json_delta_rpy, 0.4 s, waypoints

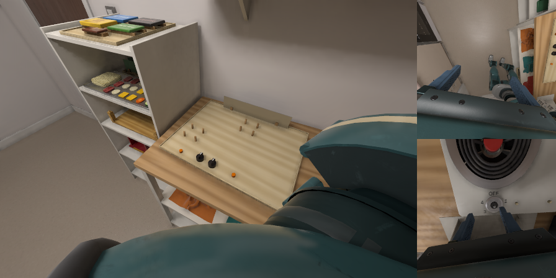R -152 -750 139, 0 0 -100, -80 -60 0, 57. L 328 296 493, 0 0 -100, 0 -100 0, 110. Base. Head -34 46. Camera 96 -45 564, 58 -39 -71, -56 -83 0

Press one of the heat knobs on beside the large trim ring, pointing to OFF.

{"right": {"position": {"x": 10.1, "y": 5.6, "z": -1.0}, "rotation": {"roll": 0.1, "pitch": -0.2, "yaw": 0.0}}, "left": {"position": {"x": -0.1, "y": -0.7, "z": 0.3}}, "base": {"forward": 0.0, "left": -0.1, "turn_left": 0.0}}
